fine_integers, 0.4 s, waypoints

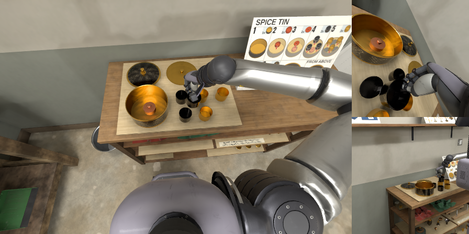R 440 -94 136, -5 -4 -100, 87 49 -6, 0, tips 13 33 104, 20 44 105, 5 41 105, -8 34 48. Base. Head -5 64. Camera 112 -8 594, 44 -4 -90, -9 -100 0
43979,-9421,13593,-15746,-26897,883,0,1317,3269,10409,2000,4358,10463,484,4132,10523,-810,3381,4848,0,0,0,-873,11154

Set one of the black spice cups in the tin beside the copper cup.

45657,1463,15264,-13555,-28057,810,0,1321,4728,9818,1844,3770,10209,443,3426,10126,-810,3482,4757,1,5,-1,-871,11144
